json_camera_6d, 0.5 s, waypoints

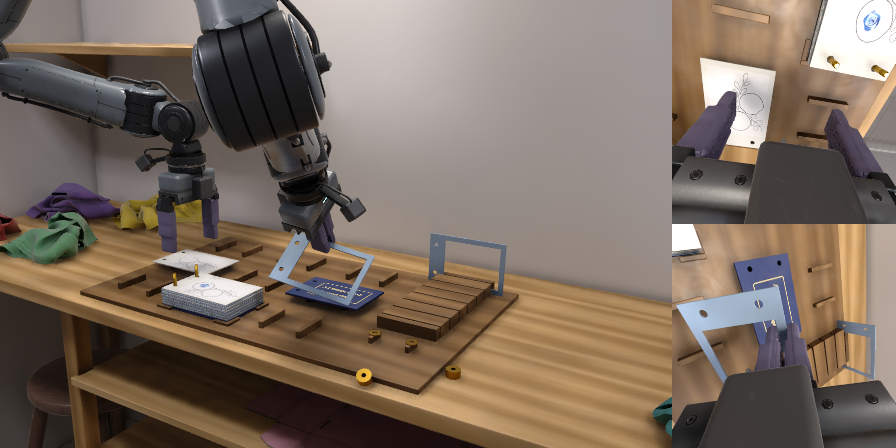R -21 26 1101, 17 61 78, 46 -75 48, 8. L -260 25 1258, 0 97 26, -54 22 -81, 94. Base. Camera 452, 0 -96 -27
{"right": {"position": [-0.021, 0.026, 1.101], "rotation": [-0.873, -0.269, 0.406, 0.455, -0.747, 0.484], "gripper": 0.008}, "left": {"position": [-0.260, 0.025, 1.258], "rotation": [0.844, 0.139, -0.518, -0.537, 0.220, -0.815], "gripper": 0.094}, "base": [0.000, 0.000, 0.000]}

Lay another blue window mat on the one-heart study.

{"right": {"position": [-0.117, 0.031, 1.148], "rotation": [-0.858, -0.220, 0.465, 0.511, -0.469, 0.720], "gripper": 0.000}, "left": {"position": [-0.289, 0.025, 1.349], "rotation": [0.844, 0.143, -0.517, -0.537, 0.227, -0.813], "gripper": 0.094}, "base": [0.000, 0.000, 0.000]}
